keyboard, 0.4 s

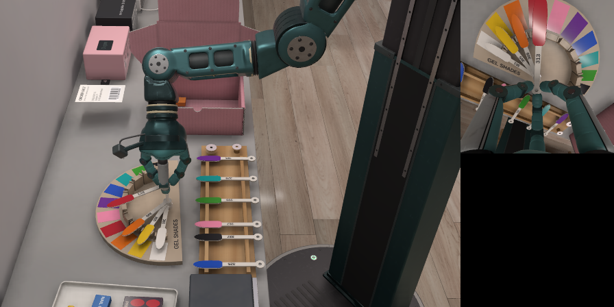R -111 814 888, 0 100 0, -5 0 100, 14, tips 0 -17 152, 12 7 153, -13 7 152. Base. Camera 897, 2 64 77, 100 -3 0

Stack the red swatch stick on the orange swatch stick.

> d1 f5 x14 index 1 0 0 middle -2 0 1
